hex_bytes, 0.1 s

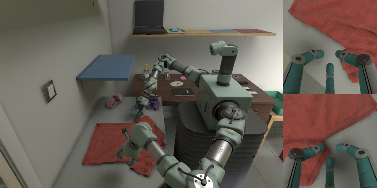R -50 710 976, -45 83 -34, -56 3 83, 30, tips 0 -23 147, 20 12 147, -20 12 147. L -88 669 560, -34 91 24, 47 -6 88, 30, tips 0 23 147, 20 -12 146, -20 -11 147. Base. Camera 1543, -1 48 88, 100 2 0

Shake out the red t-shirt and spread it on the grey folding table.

7977C77A17CA76E887C9D80080080080080080080080080075F8347C282A773776CAB800800800800800800800800800800800800
